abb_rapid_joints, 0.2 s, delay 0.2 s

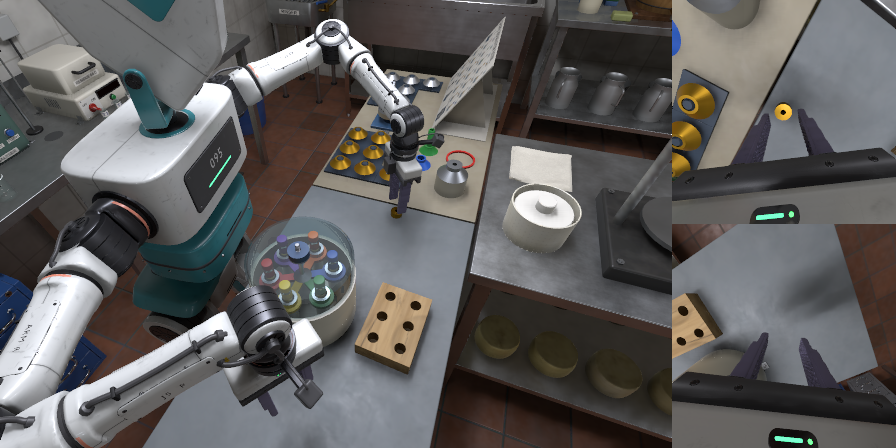R joints 112 72 -102 117 100 -95 88, 384 -337 1003, 0 0 -100, -69 -72 0, 55. L joints 110 42 -122 93 104 -72 74, 497 252 912, -1 0 -100, 50 -86 -1, 49. Torso joints 367. Base. Camera 537 -521 1654, -19 65 -73, 97 23 -4
T_ROB_R: MoveAbsJ [112.4,72.3,-102.1,116.7,100.1,-95.2,88.1], vmax, fine, tool0;
T_ROB_R: g_MoveTo 54.6;
T_ROB_L: MoveAbsJ [109.6,42.3,-122.0,93.1,104.3,-71.6,74.5], vmax, fine, tool0;
T_ROB_L: g_MoveTo 48.5;
Set_torso [367.4];
Set_base [0.0,0.0,0.0];

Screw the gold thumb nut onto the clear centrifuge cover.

T_ROB_L: MoveAbsJ [105.9,41.9,-122.6,92.3,101.9,-68.6,74.8], vmax, fine, tool0;
